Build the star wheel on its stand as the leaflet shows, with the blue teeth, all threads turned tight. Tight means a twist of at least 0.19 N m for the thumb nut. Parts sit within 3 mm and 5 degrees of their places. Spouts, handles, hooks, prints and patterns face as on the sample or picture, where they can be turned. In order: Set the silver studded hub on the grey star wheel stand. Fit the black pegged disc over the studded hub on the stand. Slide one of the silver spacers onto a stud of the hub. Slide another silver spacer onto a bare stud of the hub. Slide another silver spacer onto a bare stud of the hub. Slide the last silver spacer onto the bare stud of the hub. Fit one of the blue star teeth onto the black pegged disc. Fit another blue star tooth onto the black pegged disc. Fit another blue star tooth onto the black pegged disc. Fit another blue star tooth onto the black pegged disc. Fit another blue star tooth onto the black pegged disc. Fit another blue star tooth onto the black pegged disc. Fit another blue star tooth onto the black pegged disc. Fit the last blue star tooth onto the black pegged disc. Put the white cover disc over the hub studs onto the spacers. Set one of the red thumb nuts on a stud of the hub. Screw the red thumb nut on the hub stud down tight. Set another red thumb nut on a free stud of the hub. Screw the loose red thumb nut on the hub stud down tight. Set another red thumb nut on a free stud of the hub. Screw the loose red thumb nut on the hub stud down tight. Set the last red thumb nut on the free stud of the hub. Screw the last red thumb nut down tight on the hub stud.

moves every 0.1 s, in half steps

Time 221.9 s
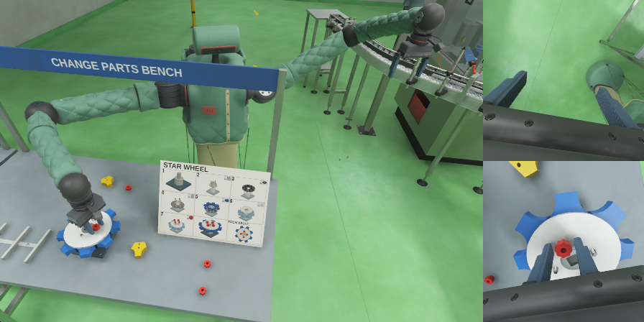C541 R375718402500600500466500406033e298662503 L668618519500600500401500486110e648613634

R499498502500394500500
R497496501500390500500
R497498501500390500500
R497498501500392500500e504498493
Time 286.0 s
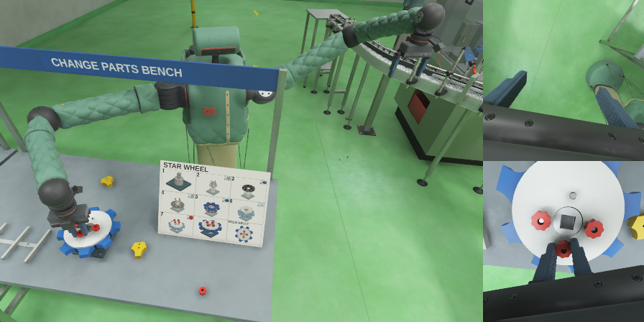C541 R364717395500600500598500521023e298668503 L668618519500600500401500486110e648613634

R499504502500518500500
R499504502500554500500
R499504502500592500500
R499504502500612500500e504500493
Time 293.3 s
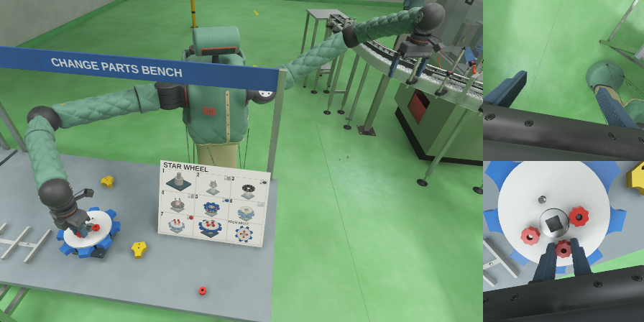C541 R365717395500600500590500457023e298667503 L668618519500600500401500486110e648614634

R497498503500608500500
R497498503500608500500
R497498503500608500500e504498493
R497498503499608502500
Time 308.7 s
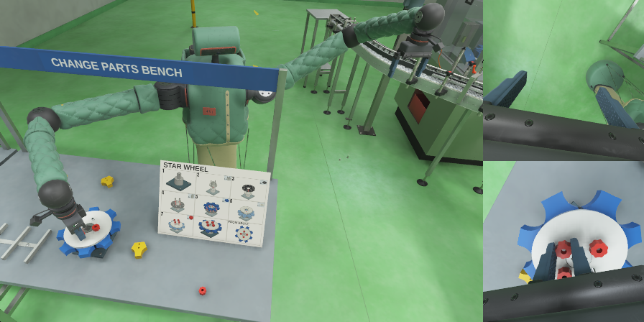C541 R364718395500600499434500575023e298668503 L668618519500600500401500487110e648614634

R502496507501606498500e504496493
R502496507501606498500
R502496507500608500500
R503496505500606500500
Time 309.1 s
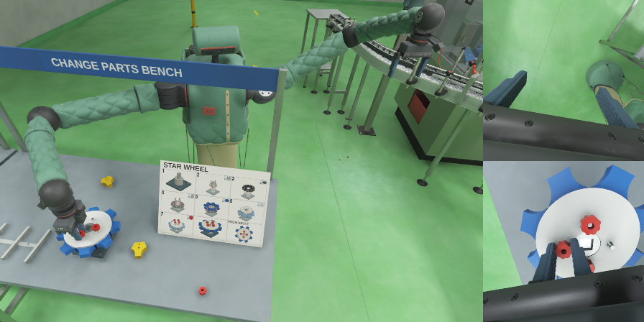C541 R364718395499600499507501600023e297668503 L668618519500600500401500487110e648613634

R501496504501600498500
R501496504501562498500e504498493
R501496503500524500500
hold
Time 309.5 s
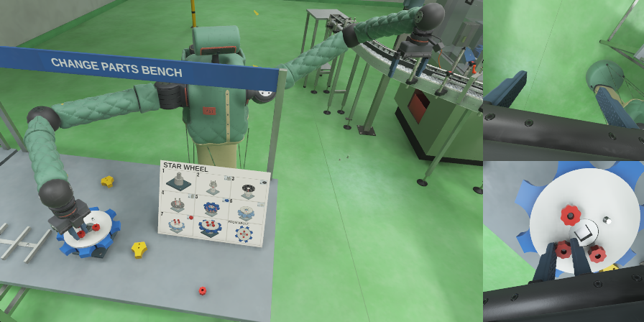C541 R364718395500600500553500585023e298667503 L668618519500600500401500486110e648613634

hold
R499496502500494500510
R499498502500482500500
R499498502500448500500
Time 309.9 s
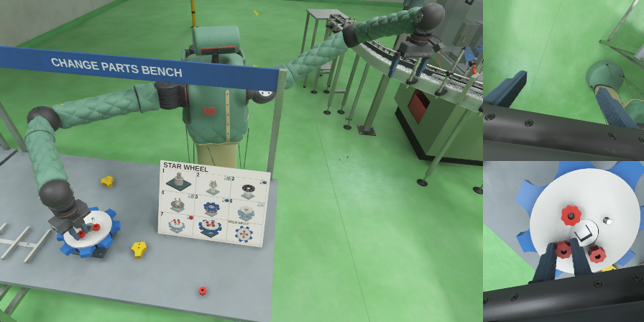C541 R364718395500600500548500588026e298668503 L668618519500600500401500486110e648613634

R499498502500412500500
R499498502500396500500e504498495
R499498502500392500500
R497496501500392500500
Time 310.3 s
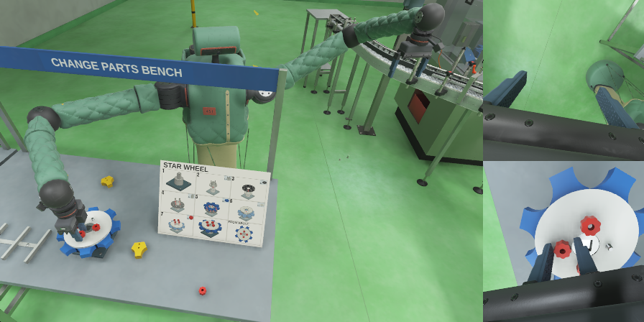C541 R364718395500600500490500600033e298668503 L668618519500600500401500487110e648614634

R497498501500392500500
R499498502500396500500e504500493
R499498504500392500500
R499496502500392500500
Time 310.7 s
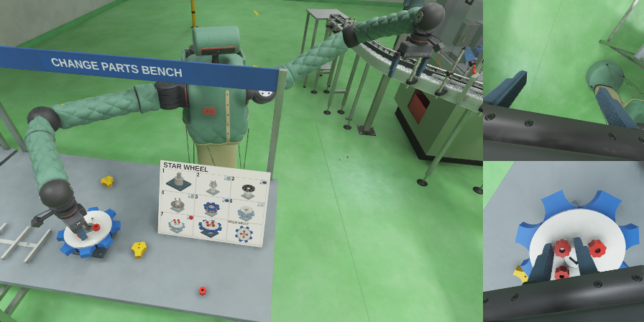C541 R364718395500600500416500555033e298668503 L668618519500600500401500486110e648613634

R499498502500394500500e504502493
R499498502500392500500
R497498501500394500500
R497498501501394498500e504496495
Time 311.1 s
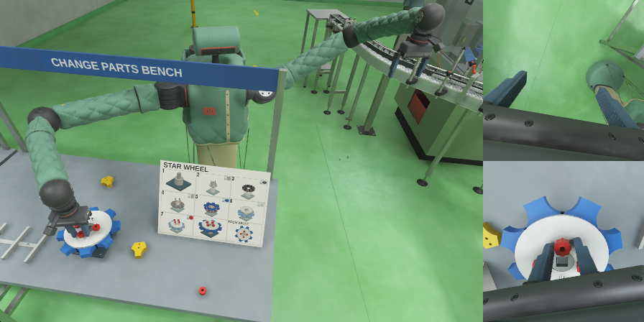C541 R364718395499600500402499480033e298668503 L668618519500600500401500486110e648613634

R499498502501394498500
R499496502500392500500
R499498502500394500500
R499498502500394500500
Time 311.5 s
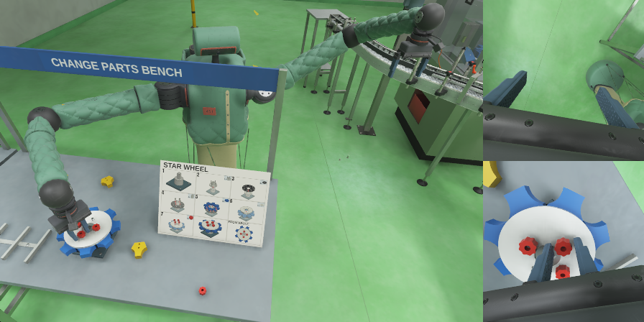C541 R365718395500600500445500416033e298668503 L668618519500600500401500486110e648614634

R497498503500394500500e504500493
R497496501500394500500
R499496502500398500500
R499500502500438500500
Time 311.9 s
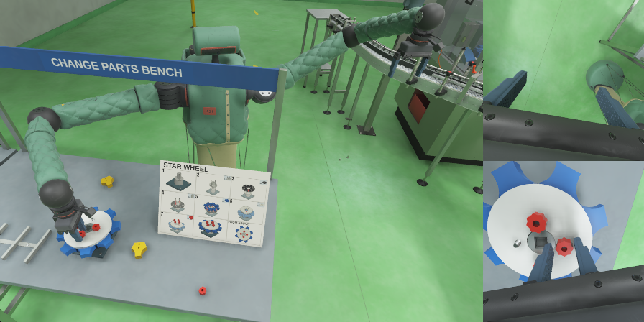C541 R364718395500600500510500401033e298669503 L668618519500600500401500486110e648613634

R499498502500478500500
hold
hold
R497498501500500500467
hold
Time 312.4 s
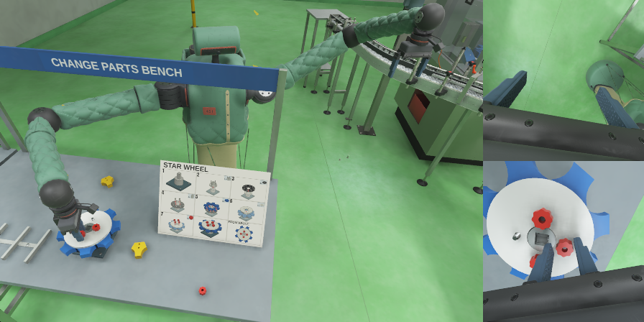C541 R365718395499600500528500404033e298669503 L668618519500600500401500486110e648613634

hold
hold
hold
hold
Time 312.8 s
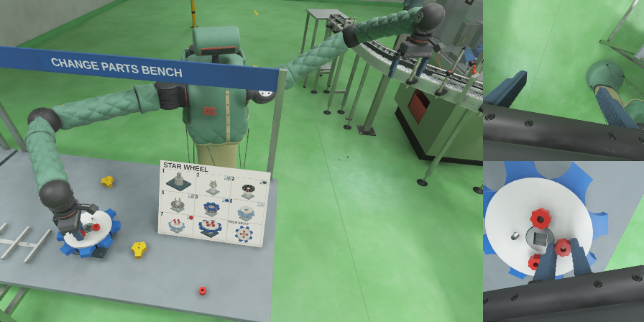C541 R364718395499600500529500404023e298669502 L668618519500600500401500486110e648613634

R498498506500524500500e504494495
R498498506500564500500
R499498504498594499500
R499498504498604499500
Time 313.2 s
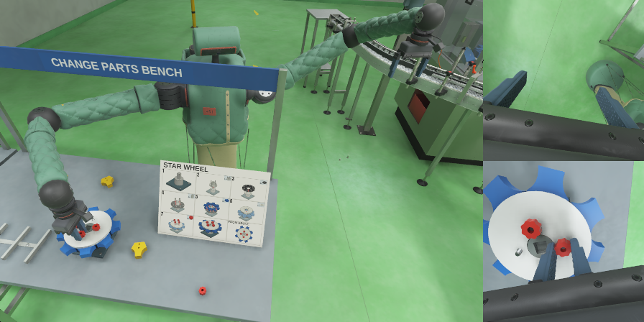C541 R364718395500600500480500402023e298668503 L668618519500600500401500487110e648614634

R499496504498608499500e504500493
R499496504498608499500
R499496504500608500500
R499498504500608500500e504494495
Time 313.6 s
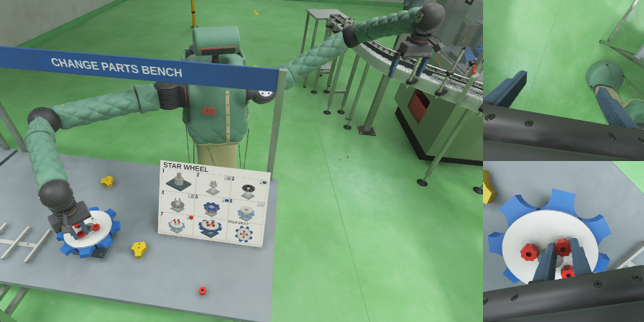C541 R364718395500600501417500444023e298669503 L668618519500600500401500486110e648614634

R499496502499606502500
R499496502499606502500
R497496501499606502500
R497496501500608500500
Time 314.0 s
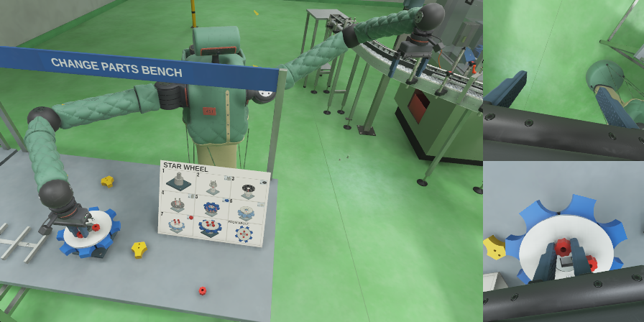C541 R365718395500600500402500518023e298668503 L668618519500600500401500487110e648614634

R497496501499604502500e504498493
R497496501499606502500
R497496503499606502500
R497496503499606502500
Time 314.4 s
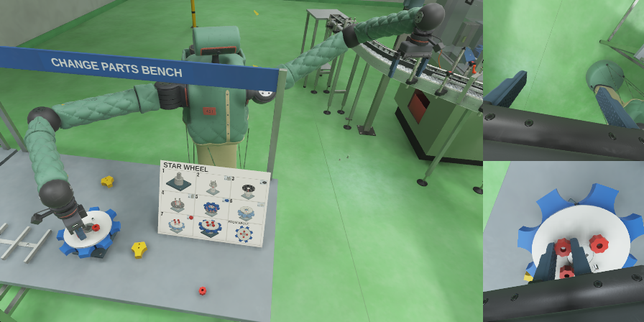C541 R365718395500600500442500581023e298668503 L668618519500600500401500486110e648613634

R497496503500596500500e504496493
R497496503500578500500
R497496503499564502500
R497496503500558500500
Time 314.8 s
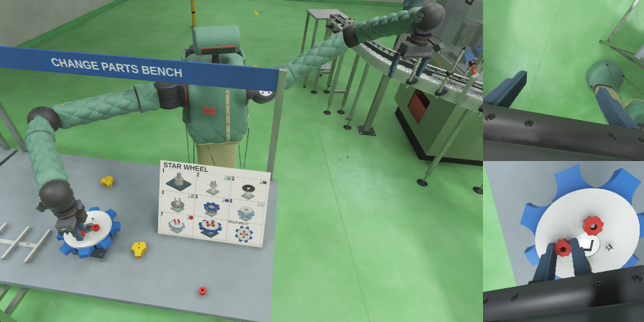C541 R365718395500600500493500600023e298668503 L668618519500600500401500486110e648613634

R497496503500544500500
R496496505500524500500
hold
hold
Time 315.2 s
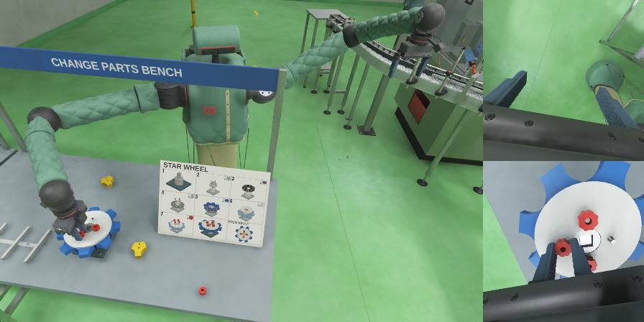C541 R365718395500600500508500600023e298668503 L668618519500600500401500486110e648613634

R499498502500500500500
hold
hold
hold
R499498502
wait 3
R499498502500500500515
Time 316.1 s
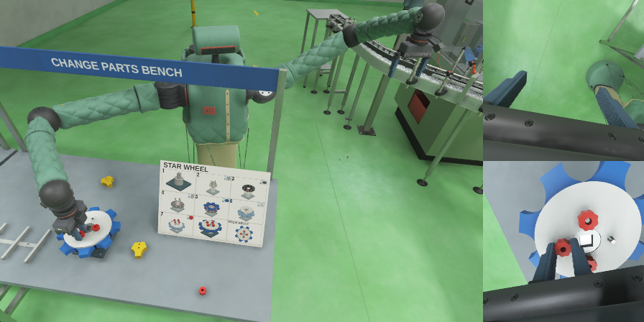C541 R365718395500600500508500600023e298668503 L668618519500600500401500487110e648613634

hold
hold
hold
hold
R497484503
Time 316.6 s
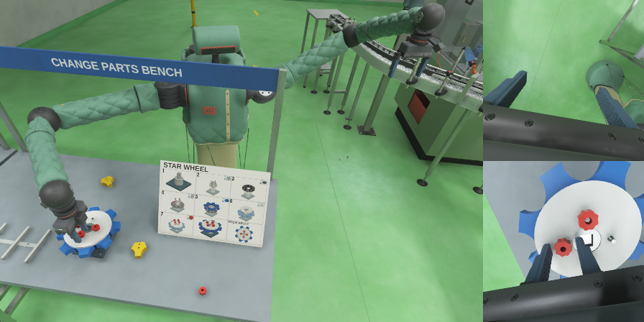C541 R365718395500600500508500600038e298668502 L668618519500600500401500486110e648613634

R496462505
R518456497500496500500
R551468485500486500500
R582488474500476500500
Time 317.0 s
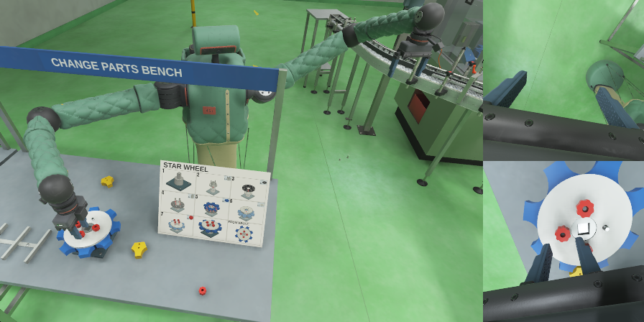C541 R370712394500600500503500600038e300667499 L668618520500600500401500486110e648613634

R592502469500470500500
R595510468500468500500e555498428
R597514469500466500500e560496427
R596514470500462500500
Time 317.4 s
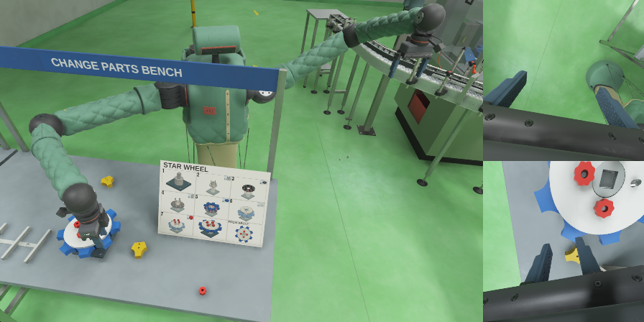C541 R387713387500600500483500599038e311666485 L669618519500600500401500487110e648613634

R596514470500460500500
R597514469498458499500
R595514468498458499500
R597516467498456499500
